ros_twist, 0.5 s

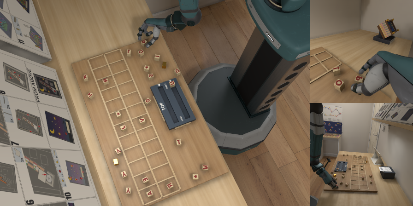R 475 -198 43, 58 22 -79, 35 -94 0, 20, tips 15 23 125, 15 71 125, 7 44 74. Base. Camera 753 526 1206, -17 -35 -92, -92 38 2

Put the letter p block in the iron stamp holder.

twist: {linear: {x: 0.004, y: 0.001, z: 0.020}, angular: {x: -0.47, y: 0.71, z: 0.81}}
gripper: {position: 0.020}
thumb: {thumb_x: 0.000, thumb_y: 0.000, thumb_z: 0.000}
index: {index_x: 0.000, index_y: 0.000, index_z: 0.000}
middle: {middle_x: 0.000, middle_y: 0.000, middle_z: 0.000}
cmd_vel: {linear: {x: 0.000, y: 0.000}, angular: {z: 0.000}}
